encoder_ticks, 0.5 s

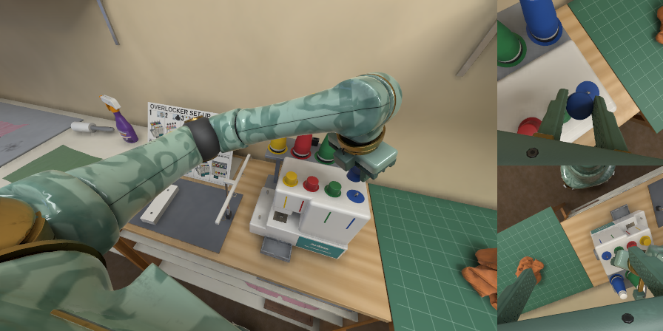R joints 154 29 -96 90 -94 143 -168, 324 -130 644, 0 0 -100, 0 100 0, 110. L joints 79 13 -64 101 94 -115 -99, 506 -29 339, 41 -26 -87, -55 -83 -1, 29. Torso joints 366. Base. Head 30 45. Camera 127 40 646, 62 35 -70, 50 -87 0
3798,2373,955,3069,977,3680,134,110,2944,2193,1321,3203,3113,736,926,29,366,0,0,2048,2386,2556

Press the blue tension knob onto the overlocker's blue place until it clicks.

3796,2374,957,3071,978,3678,137,110,2903,2143,1304,3141,3019,793,880,0,367,0,0,2048,2386,2555
